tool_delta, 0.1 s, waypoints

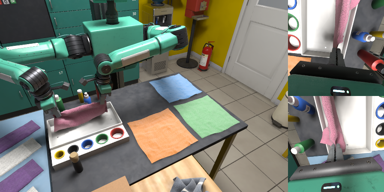R -383 555 582, 7 98 16, 46 11 -88, 3. L -202 555 673, -17 98 2, -45 -10 89, 2. Base. Camera 667, 1 61 79, 100 -1 0

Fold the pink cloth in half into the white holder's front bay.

R500502500500500500501 L500499501500500500498 B500500500
